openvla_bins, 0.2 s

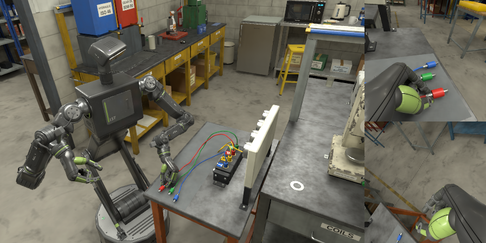R -310 190 953, 85 28 45, -1 86 -51, 10, tips 15 29 125, 15 65 125, 7 43 74, -10 40 66, -21 39 59. L -84 306 1261, -31 95 -7, -87 -25 42, 0, tips 16 -37 125, 16 -57 126, 6 -44 74, -10 -40 66, -22 -39 60. Base. Camera 947, -3 -84 -54

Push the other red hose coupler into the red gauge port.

128 128 128 128 128 128 25 128 128 128 128 128 128 128 128 128 128 128 128 128 128 128 128 128 128 128 128 128 0 129 124 126 129 132 126 128 128 126 128 128 127 129 128 126 128 128 128
